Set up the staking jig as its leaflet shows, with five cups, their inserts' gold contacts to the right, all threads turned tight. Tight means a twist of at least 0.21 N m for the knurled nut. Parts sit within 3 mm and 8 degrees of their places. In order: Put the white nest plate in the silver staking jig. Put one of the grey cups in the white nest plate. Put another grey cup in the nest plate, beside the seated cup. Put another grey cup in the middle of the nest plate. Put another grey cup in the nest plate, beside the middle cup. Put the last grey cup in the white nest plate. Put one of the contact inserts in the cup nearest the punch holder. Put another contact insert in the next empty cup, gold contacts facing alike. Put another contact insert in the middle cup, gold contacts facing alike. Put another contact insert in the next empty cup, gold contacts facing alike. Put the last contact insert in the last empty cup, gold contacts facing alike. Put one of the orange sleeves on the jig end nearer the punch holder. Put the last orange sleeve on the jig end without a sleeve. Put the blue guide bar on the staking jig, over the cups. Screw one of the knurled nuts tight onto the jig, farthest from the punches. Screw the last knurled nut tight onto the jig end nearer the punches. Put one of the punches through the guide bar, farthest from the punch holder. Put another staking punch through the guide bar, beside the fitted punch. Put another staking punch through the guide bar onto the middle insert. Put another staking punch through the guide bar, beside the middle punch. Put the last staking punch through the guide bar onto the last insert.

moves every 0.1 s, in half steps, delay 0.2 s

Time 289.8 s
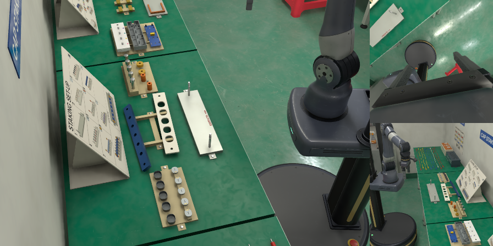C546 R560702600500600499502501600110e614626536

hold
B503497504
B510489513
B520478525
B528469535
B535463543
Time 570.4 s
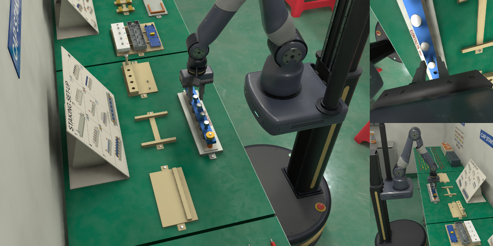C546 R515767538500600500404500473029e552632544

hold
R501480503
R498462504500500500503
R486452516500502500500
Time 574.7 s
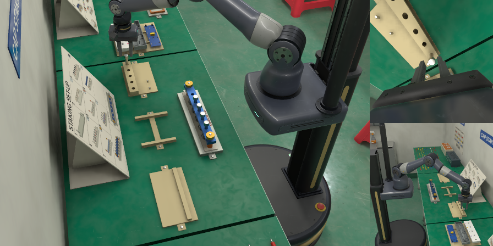C546 R443770606500600500400500500032e515674579

hold
R503498499
R503498499500500500468
hold
hold
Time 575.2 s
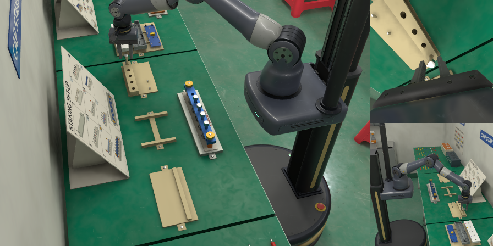C546 R443772606500600500400500499032e514675579

hold
hold
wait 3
R503482499
R503462499
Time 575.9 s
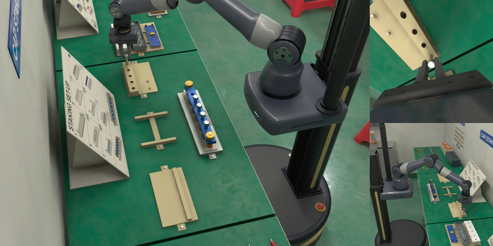C546 R443772606500600500400500499018e514675579

R506438496
R516426490
R536434470500498500500
R556454451500496500500
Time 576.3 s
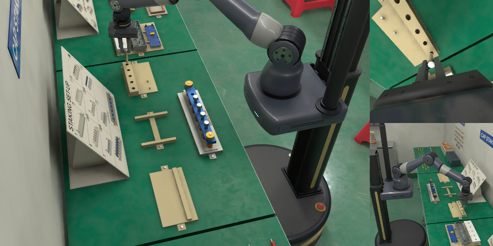C546 R444760605500600500400500499018e518668577

R570476438500494500500
R578490435500492500500
R580496431500490500500
R581498429498490499500
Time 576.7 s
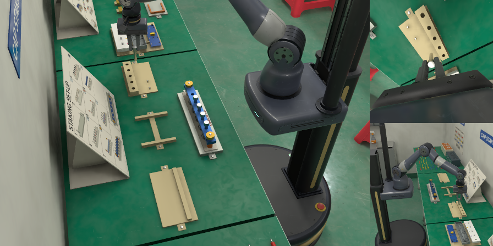C546 R458754593499600501400499495018e528652570

R581498429498490499500
R581498429499490497500
R581498429501488498500
R580500431500488500500
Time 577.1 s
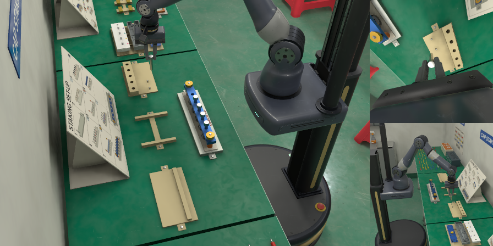C546 R476754577500600500401500487018e540640562

R580500431498490499500
R577500432498490499500
R577500432498490499500
R577500432500492500500
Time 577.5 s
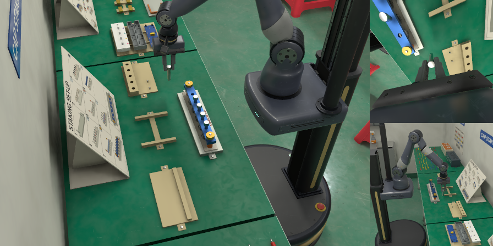C546 R493754562500600500402500479018e551633554

R562502447500496500500
R544506461498498499500
R525504479
R510500492
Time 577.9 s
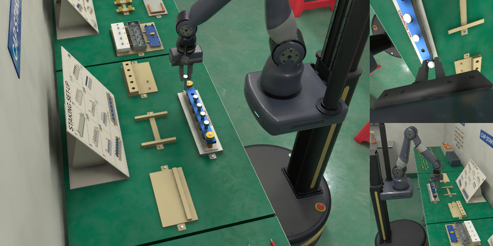C546 R507755550499600500403499475018e560629550

hold
R500500500
hold
hold
hold
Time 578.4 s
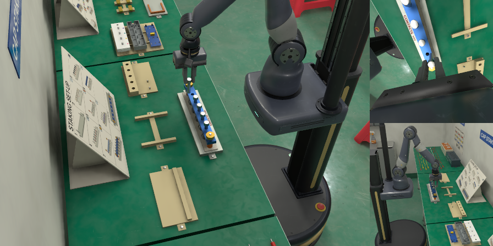C546 R508755548500600500403500475018e560629549

hold
hold
R499500502
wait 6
R510502502500498500500
R520504505
R520504505
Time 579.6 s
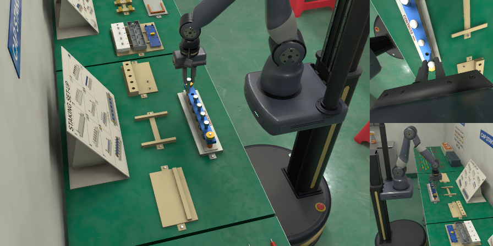C546 R508755549500600500403500475018e560629549

R514504502
R506508501
R502512501
R501518503
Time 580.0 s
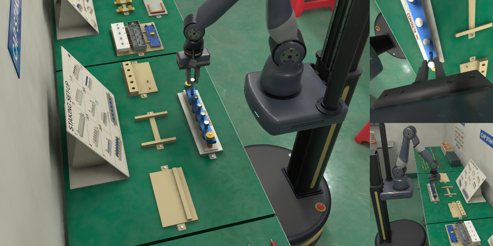C546 R512756549500600500403500474018e561629549

R502524501
R500530500
R500534500
R500528500
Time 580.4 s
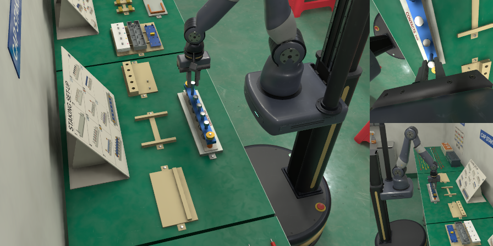C546 R512761549500600500403500474018e556631549

R500516500
hold
R502500501
hold
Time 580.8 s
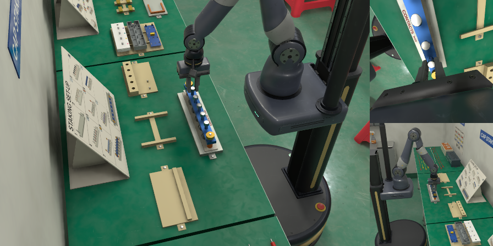C546 R512766549500600500403500474018e551632549

hold
R501500503500498500511
hold
hold
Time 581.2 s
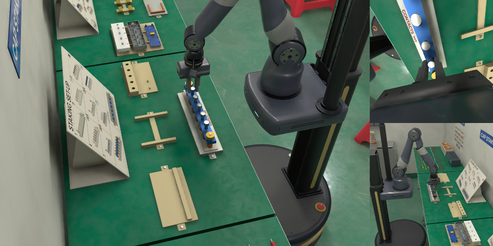C546 R512766549500600500404500473019e552632549

R500498500
hold
hold
hold
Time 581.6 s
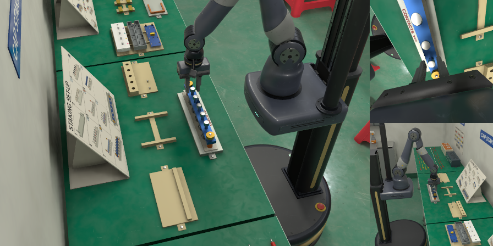C546 R512766549500600500404500473029e552632550

R502482501
R502462501
R505436504
R508414512500502500531
R515408529
